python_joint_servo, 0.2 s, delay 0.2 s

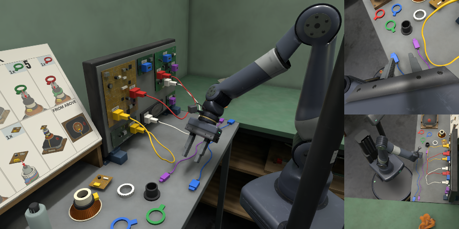R joints -40 16 114 52 53 -112, 232 330 88, -29 58 -76, 89 46 1, 39. Torso joints 441. Camera -342 629 552, 84 -34 -44, -37 -93 0
arm.servo_j([-0.702, 0.285, 1.987, 0.911, 0.920, -1.947])
arm.gripper.move(0.039)
torso.move(0.441)

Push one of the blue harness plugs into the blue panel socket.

arm.servo_j([-0.716, 0.365, 2.038, 0.919, 0.948, -2.179])
